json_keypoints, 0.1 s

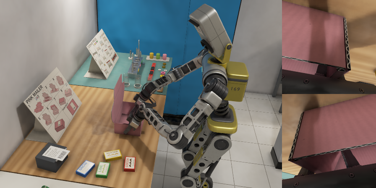R 508 -50 34, 54 1 -84, -2 100 0, 54. L 506 162 27, 53 1 -85, -1 100 0, 10. Base. Camera 235 1461 1099, 12 -84 -52, -99 -16 3
{"right": {"points": [443.4, -50.9, 135.8, 508.3, -87.3, 34.6, 506.9, -13.0, 34.3]}, "left": {"points": [442.7, 161.3, 129.6, 505.6, 177.0, 27.5, 505.9, 147.4, 27.4]}, "base": [0.0, 0.0, 0.000]}

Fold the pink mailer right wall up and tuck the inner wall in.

{"right": {"points": [444.2, -52.5, 132.8, 508.7, -88.5, 31.2, 507.3, -14.4, 31.1]}, "left": {"points": [441.6, 161.0, 121.7, 505.0, 175.9, 20.0, 505.2, 147.1, 19.9]}, "base": [0.0, -0.1, 0.000]}
